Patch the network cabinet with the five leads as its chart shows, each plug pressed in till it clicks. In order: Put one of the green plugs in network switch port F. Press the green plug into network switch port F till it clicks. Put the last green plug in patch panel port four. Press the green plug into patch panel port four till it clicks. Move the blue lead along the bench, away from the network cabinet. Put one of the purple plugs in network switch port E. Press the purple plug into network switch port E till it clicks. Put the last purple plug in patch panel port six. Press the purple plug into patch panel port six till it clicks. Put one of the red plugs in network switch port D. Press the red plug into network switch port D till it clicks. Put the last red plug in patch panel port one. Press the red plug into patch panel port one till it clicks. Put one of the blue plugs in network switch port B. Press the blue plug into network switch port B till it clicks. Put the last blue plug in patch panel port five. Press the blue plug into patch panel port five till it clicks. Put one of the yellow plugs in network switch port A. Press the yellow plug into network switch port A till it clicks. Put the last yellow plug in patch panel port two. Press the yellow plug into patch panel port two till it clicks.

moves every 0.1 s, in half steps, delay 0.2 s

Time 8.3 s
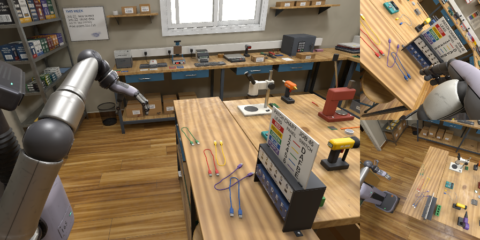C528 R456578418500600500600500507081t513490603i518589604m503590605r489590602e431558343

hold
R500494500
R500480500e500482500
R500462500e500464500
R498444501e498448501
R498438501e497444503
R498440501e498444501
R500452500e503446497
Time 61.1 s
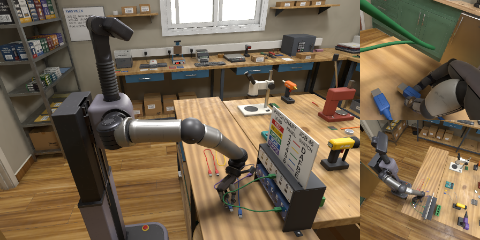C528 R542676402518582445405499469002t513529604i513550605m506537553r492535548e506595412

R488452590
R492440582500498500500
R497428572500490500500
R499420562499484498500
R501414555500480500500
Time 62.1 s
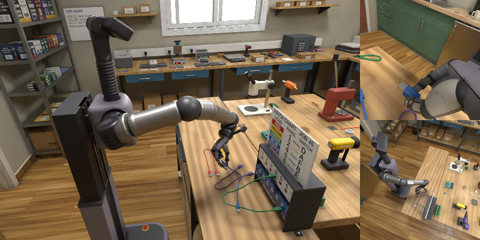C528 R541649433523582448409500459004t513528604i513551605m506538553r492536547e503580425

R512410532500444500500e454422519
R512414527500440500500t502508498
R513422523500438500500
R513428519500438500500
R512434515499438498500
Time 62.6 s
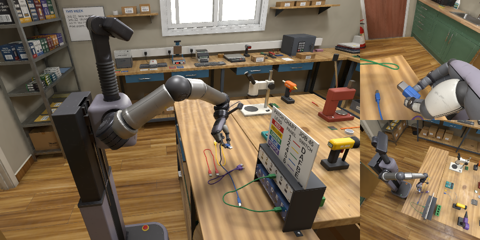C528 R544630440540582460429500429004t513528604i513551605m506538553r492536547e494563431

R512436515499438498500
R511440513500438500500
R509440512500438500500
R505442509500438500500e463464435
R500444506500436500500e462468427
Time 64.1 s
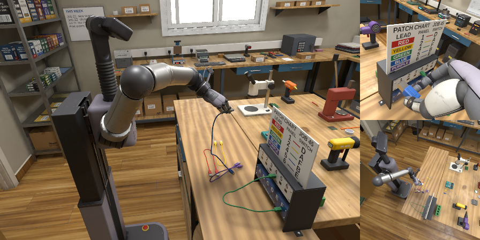C528 R543595447548582531554500416004t514529604i513551605m506538553r492536547e469546391

R498498505
hold
hold
hold
hold
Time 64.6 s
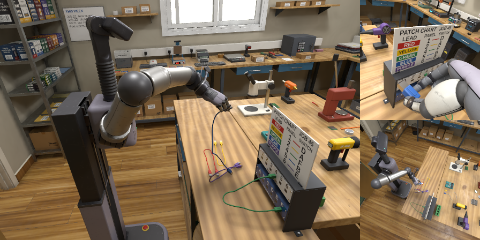C528 R542593447546582534560500420004t514528604i513551605m506538553r492536547e469547387

hold
R502506495500490500500
R506514487500478500500
R511526472500460500500
R517534464500448500500
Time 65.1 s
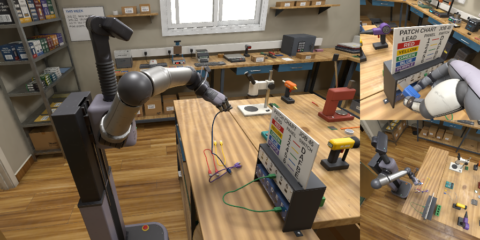C528 R542593447546582535561500421004t514528604i513551605m506538553r492536547e469548387

R521540458500440500500
R521542458500438500500
R521540460500438500500
R521536465500438500500
R521526469499438498500
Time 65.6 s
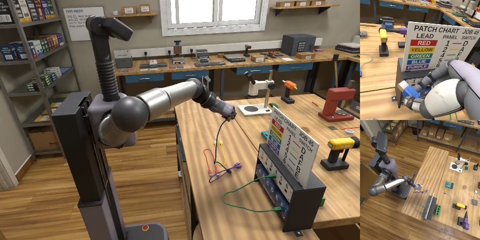C528 R545601440530582549585500447004t514528604i513551605m506538553r492536547e467561370

R521512475499438498500
R519486489499440498500
R517458505499446498500
R510434522499458498500
R502422535500472500500
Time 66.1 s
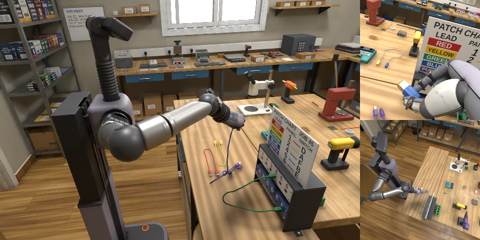C528 R549605433506582557599501489004t514528604i513551605m506538553r492536547e465574362

R497418544500484500500
R494420547500490500500
R489424551500492500500
R485430557500492500500
R477440566
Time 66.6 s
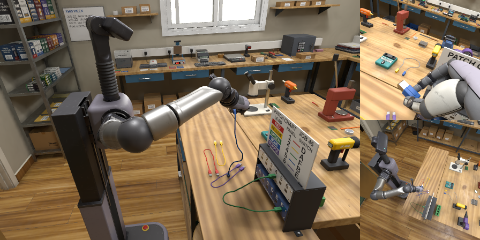C528 R550590440494582557599500510004t514528604i513551605m506538553r492536547e470569367

R473452570
R472466564
R476476551
R486486531
R493494515
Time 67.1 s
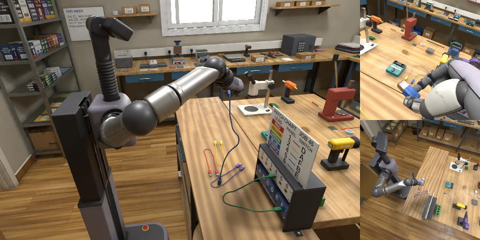C528 R545579452492582557599500514004t514528604i513551605m506538553r492536547e472561374

hold
hold
hold
hold
hold
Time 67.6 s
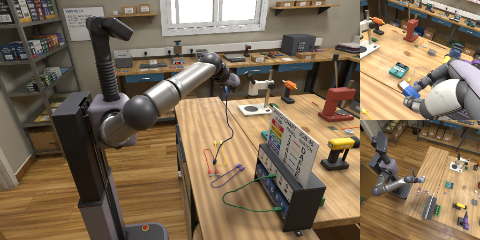C528 R544577456492582557599500514004t514528604i513551605m506538553r492536547e473560375

hold
hold
hold
hold
Rt500508498
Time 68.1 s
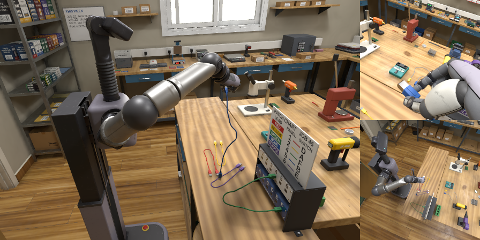C528 R544577456492582557599500514004t514528604i513551605m506538553r492536547e473560375

hold
hold
hold
hold
hold
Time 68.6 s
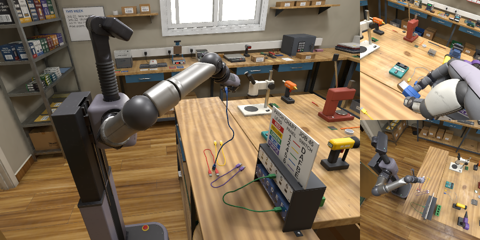C528 R544577456492582557599500514004t514528604i513551605m506538553r492536547e473560375

hold
hold
hold
hold
hold
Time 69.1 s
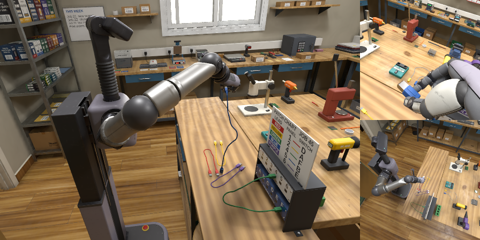C528 R544577456492582557599500514004t514528604i513551605m506538553r492536547e473560375

hold
hold
hold
hold
hold
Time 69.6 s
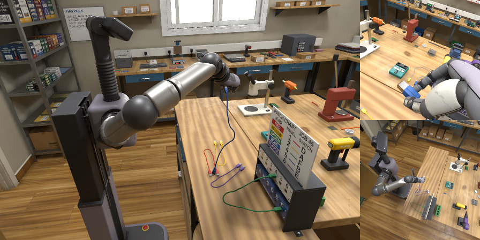C528 R544577456492582557599500514004t514528604i513551605m506538553r492536547e473560375

hold
hold
hold
hold
hold
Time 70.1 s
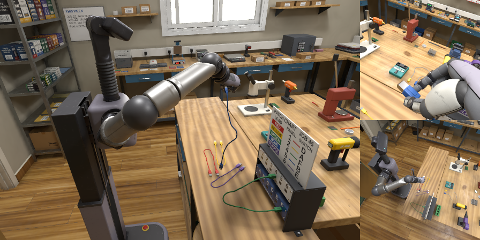C528 R544577456492582557599500514004t514528604i513551605m506538553r492536547e473560375

hold
hold
hold
hold
hold
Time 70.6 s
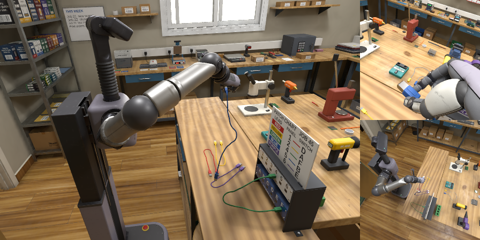C528 R544577456492582557599500514004t514528604i513551605m506538553r492536547e473560375

hold
hold
hold
hold
hold
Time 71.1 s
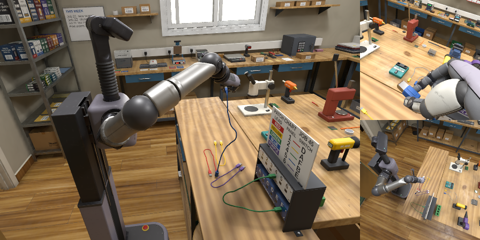C528 R544577456492582557599500514004t514528604i513551605m506538553r492536547e473560375

hold
hold
hold
hold
hold
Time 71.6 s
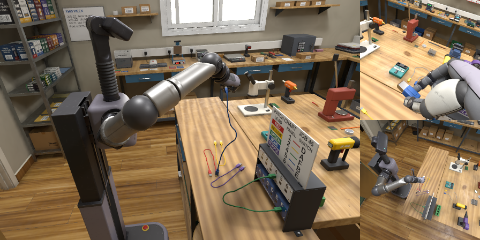C528 R544577456492582557599500514004t514528604i513551605m506538553r492536547e473560375

hold
Rt502508497
hold
hold
hold
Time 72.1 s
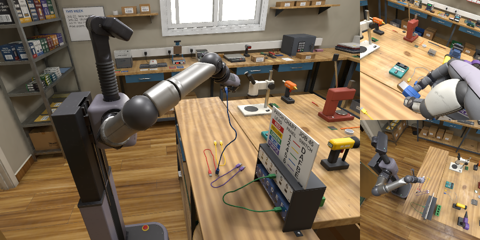C528 R544577456492582557599500514004t514528604i513551605m506538553r492536547e473560375

hold
hold
hold
hold
hold
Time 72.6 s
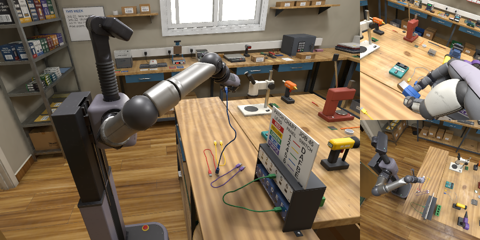C528 R544577456492582557599500514004t515528604i513551605m506538553r492536547e473560375

hold
hold
hold
hold
hold
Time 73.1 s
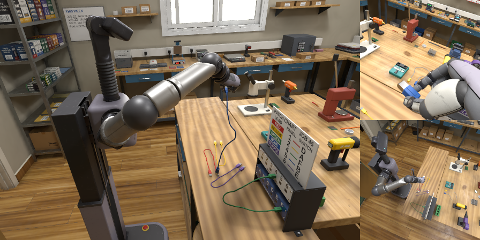C528 R544577456492582557599500514004t515528604i513551605m506538553r492536547e473560375

hold
hold
hold
R497498510
R494498519
R493498533500498500500
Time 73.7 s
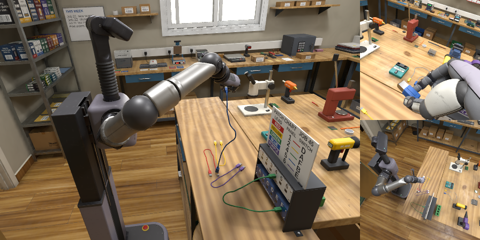C528 R544577456492582557599500514004t515528604i513551605m506538553r492536547e473560375

R490498542
R488500554
R488500564
R483500576500498500500
R483498587
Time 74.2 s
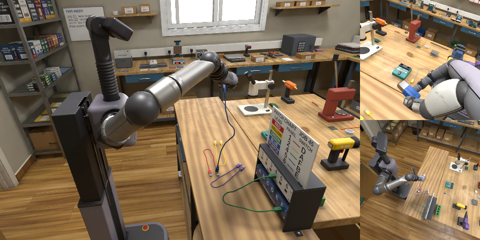C528 R543577462492582557599500514004t515528604i513551605m506538553r492536547e474558379

R479498599499498498500e512466566
R479498610499498498500e511462577
R475498622500496500500e512464589
R474498631
R472500638500496500500
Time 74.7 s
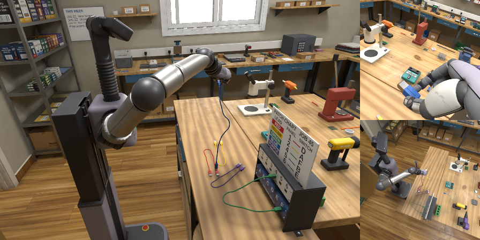C528 R539577480491582557599500516004t515528604i513551605m506538553r492536547e477551390

R473500640
R471500641502496499500
R472498638t500509498i501491498e505494618
R472498632502496499500t500511497i502489497
R475498622t500513496i502487496
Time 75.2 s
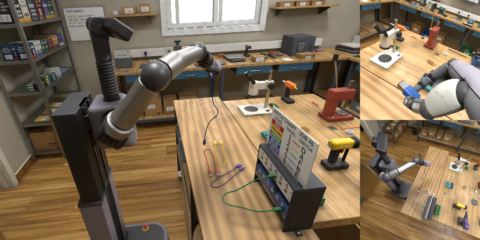C528 R535577509490582556598500518004t515528604i513551605m506538553r492536547e480547413

R476500609t501510497i502489496
R478502598500498500500t501507498i501492497
R483508585
R483520576
R488534564502498499500
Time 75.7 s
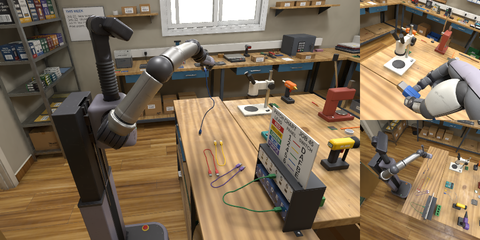C528 R530577534488582556598500520003t514529604i513551605m506538553r492536547e481549435

R488550554
R491564540e497518533
R493580528e497514527
R495596515e506516515
R496608508e514520508
